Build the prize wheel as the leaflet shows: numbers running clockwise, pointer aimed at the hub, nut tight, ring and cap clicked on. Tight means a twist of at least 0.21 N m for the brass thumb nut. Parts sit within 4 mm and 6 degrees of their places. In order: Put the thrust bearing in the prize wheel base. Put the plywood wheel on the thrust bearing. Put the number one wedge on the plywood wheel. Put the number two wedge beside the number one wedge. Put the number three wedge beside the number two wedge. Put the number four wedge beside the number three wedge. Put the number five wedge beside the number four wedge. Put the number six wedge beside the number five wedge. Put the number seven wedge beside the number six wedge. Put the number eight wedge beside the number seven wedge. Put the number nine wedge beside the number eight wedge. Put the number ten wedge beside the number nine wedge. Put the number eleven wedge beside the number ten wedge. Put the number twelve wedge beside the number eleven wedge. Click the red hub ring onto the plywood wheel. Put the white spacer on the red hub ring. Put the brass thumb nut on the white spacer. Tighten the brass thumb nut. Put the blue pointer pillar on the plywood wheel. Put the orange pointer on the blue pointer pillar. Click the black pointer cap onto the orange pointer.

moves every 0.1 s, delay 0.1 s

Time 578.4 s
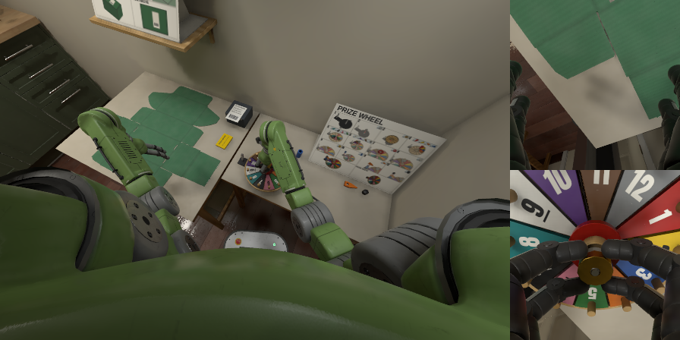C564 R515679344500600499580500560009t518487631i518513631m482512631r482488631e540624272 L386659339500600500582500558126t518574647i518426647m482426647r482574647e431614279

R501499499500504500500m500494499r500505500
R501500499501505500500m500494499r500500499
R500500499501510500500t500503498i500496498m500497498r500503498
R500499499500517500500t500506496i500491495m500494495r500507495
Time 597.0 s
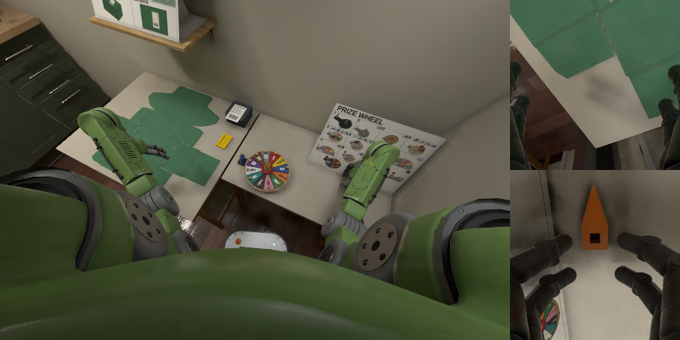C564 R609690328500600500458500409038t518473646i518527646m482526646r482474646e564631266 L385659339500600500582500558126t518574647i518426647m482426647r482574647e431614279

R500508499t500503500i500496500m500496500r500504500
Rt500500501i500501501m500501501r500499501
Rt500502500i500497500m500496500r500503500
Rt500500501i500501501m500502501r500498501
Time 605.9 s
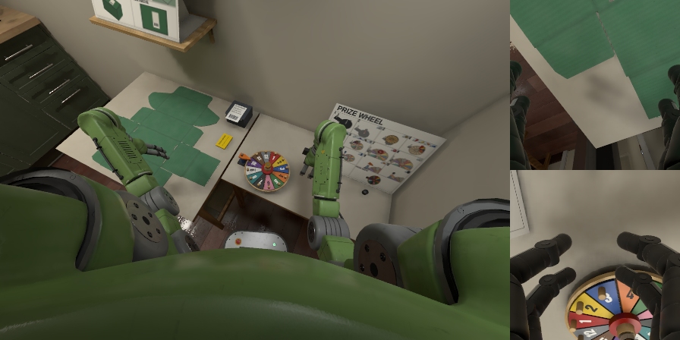C564 R562673337499600500460500408040t518472647i518528647m482528646r482472646e551629264 L385659339500600500582500558126t518574647i518426647m482426647r482574647e431614279

R556505484500499499500
R555505484500499499500
R555505483500499499500
R555505483500499499500
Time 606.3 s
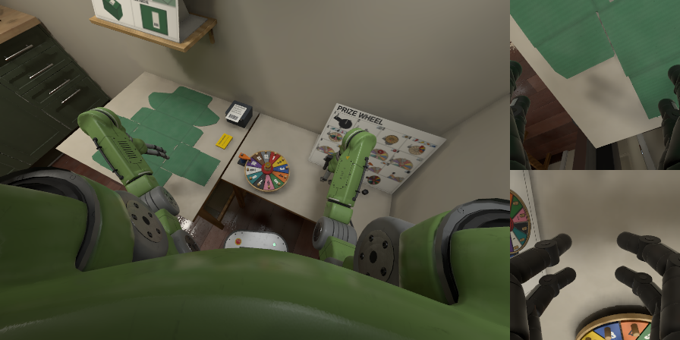C564 R588675330499600500461500408040t518472647i518528647m482528646r482472646e556629261 L385659339500600500582500558126t518574647i518426647m482426647r482574647e431614279

R555505484
R554505484500499499500
R555504484
R554507484500499499500
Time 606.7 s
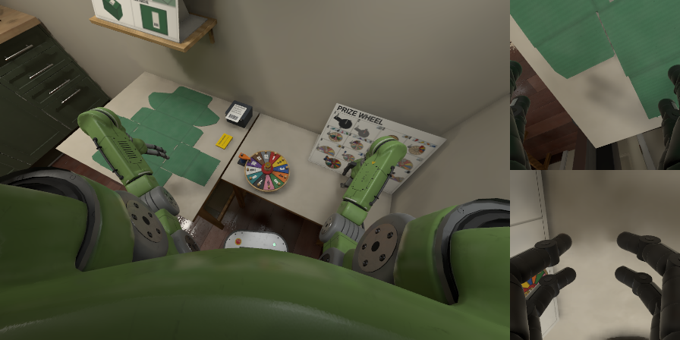C564 R610677323499600500463500407040t518472647i518528647m482528646r482472646e563628264 L385659339500600500582500558126t518574647i518426647m482426647r482574647e431614279

R552510484500499500500
R540515488
R526518492
R512515496
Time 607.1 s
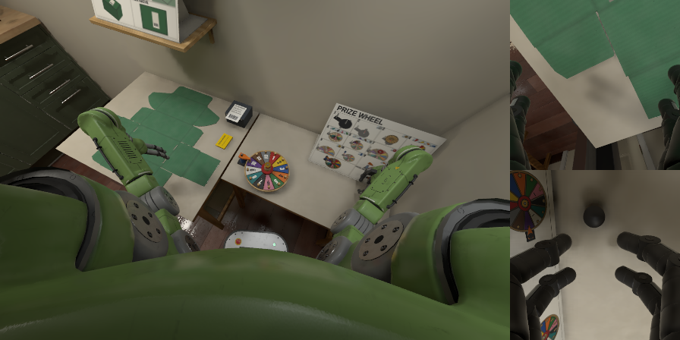C564 R625682319498600500463499407040t518472647i518528647m482528646r482472646e570627266 L385659339500600500582500558126t518574647i518426647m482426647r482574647e431614279

R504507498
hold
hold
hold
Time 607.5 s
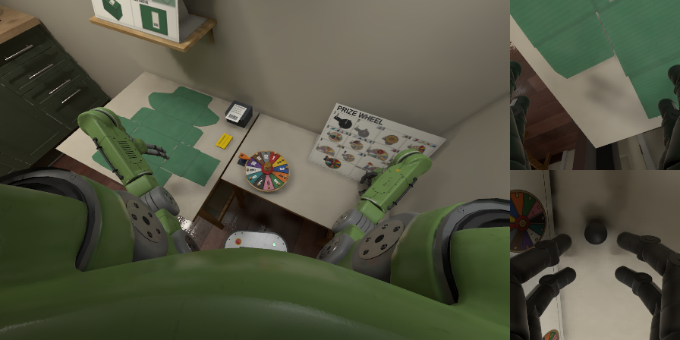C564 R628685318499600500463500407040t518472647i518528647m482528646r482472646e572628266 L385659339500600500582500558126t518574647i518426647m482426647r482574647e431614279

hold
R499508499t500505500i500496500m500496500r500504500
R499515499t500504499i500495499m500496499r500504499
R499517499t500508498i500490498m500490498r500510498
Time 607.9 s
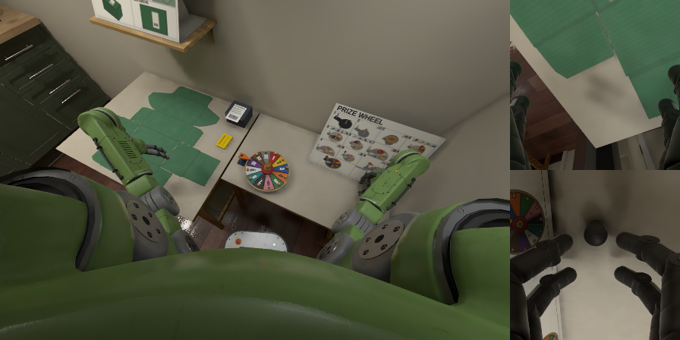C564 R627687318499600500463500407036t518474647i518526647m482526646r482474646e571628266 L385659339500600500582500558126t518574647i518426647m482426647r482574647e431614279

R499513499t500501500i500499500m500499500r500501500
R499507499t500504499i500495499m500496499r500504499
R500502499500500499500t500498501i500503501m500503501r500497501
Rm500502501r500498501
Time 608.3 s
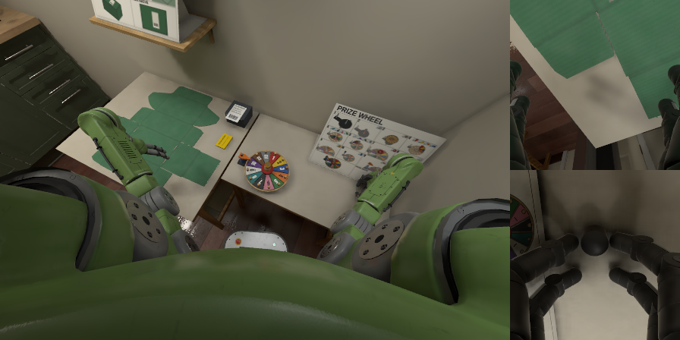C564 R627692318499600500463500407026t518479646i518520646m482521645r482479645e571630266 L385659339500600500582500558126t518574647i518426647m482426647r482574647e431614279

hold
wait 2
Rt500506500i500494500m500495500r500505500
Rt500512500i500489500m500489500r500511500
Rt500509500i500491500m500491500r500509500
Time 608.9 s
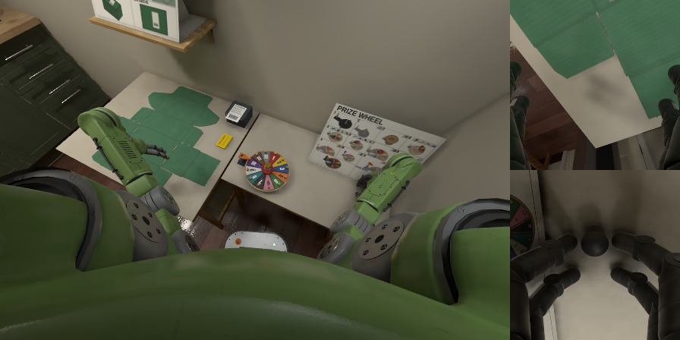C564 R627692318500600500463500407024t518480647i518521647m482521647r482479647e571630266 L385659339500600500582500558126t518574647i518426647m482426647r482574647e431614279

Rt500505497i500491496m500492497r500508497
Rt500512493i500480490m500485492r500515492
Rt500519490i500471485m500477487r500523487
Ri500473487m500482491r500518491
